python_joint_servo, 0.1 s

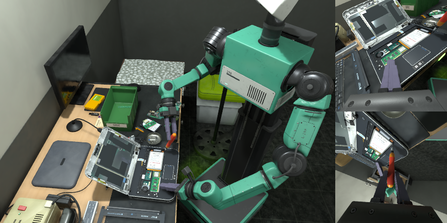R joints -39 19 21 112 -102 67 76, 321 -174 129, 42 64 -64, -91 31 -28, 20. L joints 26 19 -58 52 -63 33 -112, 476 -52 44, 28 -79 -54, -96 -23 -17, 0. Torso joints 831. Camera 821 357 963, -49 -55 -68, -75 66 1
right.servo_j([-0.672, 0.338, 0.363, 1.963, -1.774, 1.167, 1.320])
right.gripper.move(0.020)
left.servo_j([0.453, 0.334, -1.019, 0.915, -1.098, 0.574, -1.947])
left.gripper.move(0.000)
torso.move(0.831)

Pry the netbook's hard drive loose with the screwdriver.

right.servo_j([-0.686, 0.328, 0.358, 1.982, -1.797, 1.145, 1.311])
right.gripper.move(0.000)
left.servo_j([0.462, 0.317, -1.038, 0.868, -1.115, 0.565, -1.944])
torso.move(0.830)
